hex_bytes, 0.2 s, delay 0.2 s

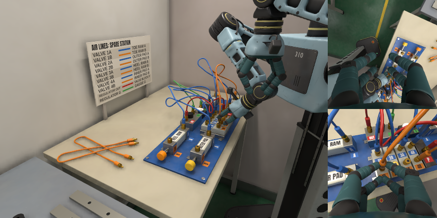R 254 397 782, -44 75 49, 71 -4 70, 8, tips 18 -11 131, 19 13 131, -19 5 130, -19 -5 130. L 243 165 506, 0 100 0, -98 0 20, 26, tips 18 21 131, 19 -21 131, -19 -21 131, -19 21 131. Base. Camera 495, -1 40 92, 100 2 0

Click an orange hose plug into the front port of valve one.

7E980281F800800800FFF8008008008008008008008008008008008007FC8027FF800800800C55800800800800800800800800800800800800800800800
